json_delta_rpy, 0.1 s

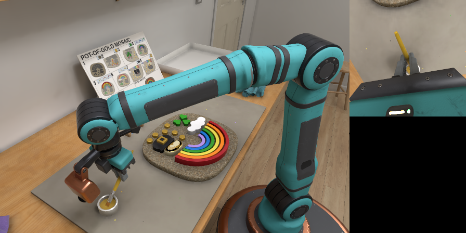R 350 559 92, 6 -21 -98, -96 -27 0, 10. Camera -124 783 645, 61 -55 -57, -65 -76 2

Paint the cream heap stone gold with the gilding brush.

{"arm": {"position": {"x": 1.9, "y": -10.2, "z": 10.6}, "grip": 0.06}}
